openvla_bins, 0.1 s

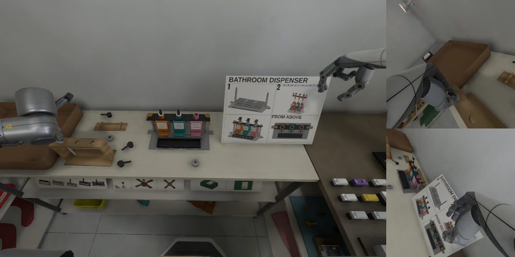R 424 -112 513, 0 63 77, -55 -64 53, 36, tips 14 24 134, 26 77 136, 7 77 135, -11 43 71. L -506 32 627, 0 63 77, 96 22 -18, 0, tips 17 -39 134, 17 -62 135, 7 -47 71, -11 -45 62. Base. Head 1 51. Camera 655, 0 -63 -78

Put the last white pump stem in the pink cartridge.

128 128 128 128 128 128 90 128 128 128 128 128 128 128 128 128 128 128 128 128 119 116 128 128 128 0 128 128 128 128 128 128 128 128 127 128 128 128 128 128 128 128 128
